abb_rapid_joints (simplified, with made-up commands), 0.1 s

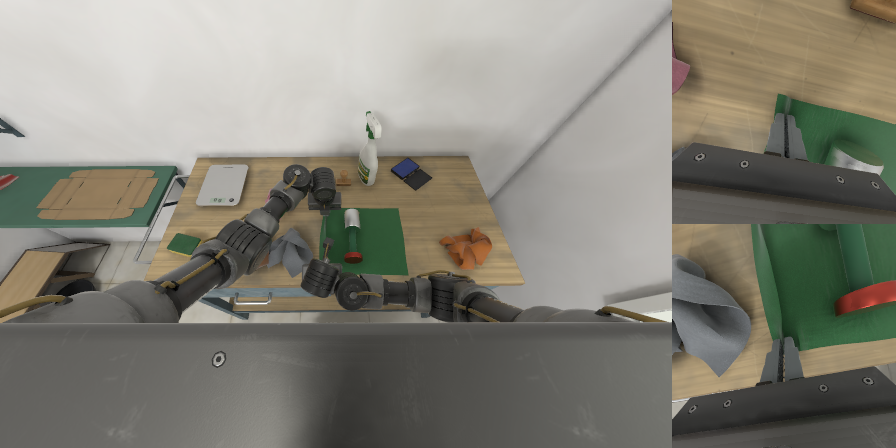R joints 26 6 -86 101 19 -96 67, 370 39 869, 42 0 -91, 1 -100 0, 4. L joints 41 -5 -30 53 -56 -77 84, 595 37 867, 17 0 -99, 1 -100 0, 2. Torso joints 894. Base. Head 0 59. Camera 119 0 1574, 52 0 -86, 0 -100 0
T_ROB_R: MoveAbsJ [26.5,5.7,-86.4,101.0,19.1,-95.5,66.7], v10, fine, tool0;
T_ROB_R: g_MoveTo 4.3;
T_ROB_L: MoveAbsJ [40.7,-5.2,-30.0,53.0,-55.5,-76.8,83.8], v10, fine, tool0;
T_ROB_L: g_MoveTo 2.3;
Set_torso [893.7];
Set_base [0.0,0.0,0.0];
Set_head [-0.1,58.9];

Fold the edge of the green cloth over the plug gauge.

T_ROB_R: MoveAbsJ [27.0,6.7,-85.7,104.3,19.2,-97.5,66.3], v150, fine, tool0;
T_ROB_R: g_MoveTo 0.0;
T_ROB_L: MoveAbsJ [40.3,-6.1,-26.9,55.4,-58.3,-79.2,85.0], v150, fine, tool0;
T_ROB_L: g_MoveTo 0.0;
